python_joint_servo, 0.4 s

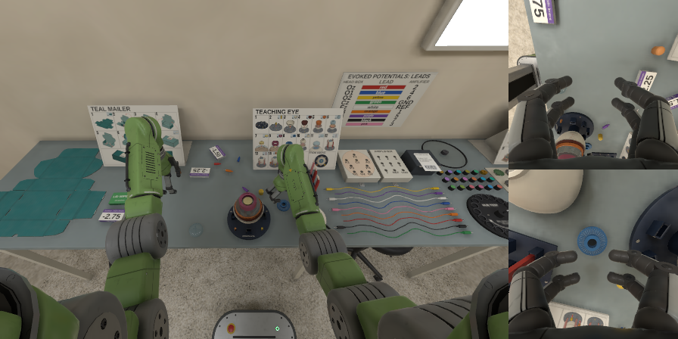R joints -9 18 27 57 135 127 31, 578 -121 53, 0 0 -100, -39 92 0, 40, tips 18 -28 131, 18 28 131, -18 28 131, -18 -28 131. L joints 14 7 70 29 129 136 -62, 564 319 170, 0 0 -100, 100 5 0, 62, tips 18 39 146, 18 -39 146, -18 -38 146, -18 39 146. Torso joints 810. Base. Head 0 50. Camera 112 1 792, 64 0 -77, 0 -100 0
right.servo_j([-0.152, 0.307, 0.465, 1.002, 2.358, 2.211, 0.544])
right.gripper.move(0.040)
right.move_thumb(0.018, -0.028, 0.131)
right.move_index(0.018, 0.028, 0.131)
right.move_middle(-0.018, 0.028, 0.131)
right.move_ring(-0.018, -0.028, 0.131)
left.servo_j([0.248, 0.131, 1.227, 0.510, 2.252, 2.377, -1.089])
left.gripper.move(0.062)
left.move_thumb(0.018, 0.039, 0.146)
left.move_index(0.018, -0.039, 0.146)
left.move_middle(-0.018, -0.038, 0.146)
left.move_ring(-0.018, 0.039, 0.146)
torso.move(0.810)
base.move(0.000, 0.000, 0.000)
head.move(0.001, 0.873)

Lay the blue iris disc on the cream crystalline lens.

right.servo_j([-0.147, 0.306, 0.466, 1.002, 2.358, 2.212, 0.538])
right.gripper.move(0.041)
left.servo_j([0.245, 0.125, 1.231, 0.512, 2.250, 2.380, -1.088])
head.move(-0.002, 0.873)
